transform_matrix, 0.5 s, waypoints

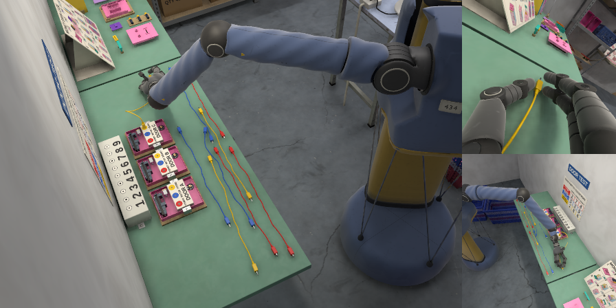R -275 -1227 23, -80 -44 -40, -59 69 42, 14, tips 0 -19 176, 15 18 178, -15 18 178. Base. Camera 1211 -521 1375, -61 -15 -78, -14 99 -8
matrix: -0.089 -0.589 -0.803 -0.275 -0.577 0.688 -0.441 -1.227 0.812 0.424 -0.401 0.023; gripper: 0.014; thumb: 0.000 -0.019 0.176; index: 0.015 0.018 0.178; middle: -0.015 0.018 0.178
base: 0.000 0.000 0.000

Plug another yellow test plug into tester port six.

matrix: -0.090 -0.590 -0.803 -0.275 -0.579 0.687 -0.440 -1.227 0.811 0.425 -0.403 0.022; gripper: 0.000; thumb: 0.000 0.001 0.168; index: 0.015 0.027 0.178; middle: -0.015 -0.004 0.168
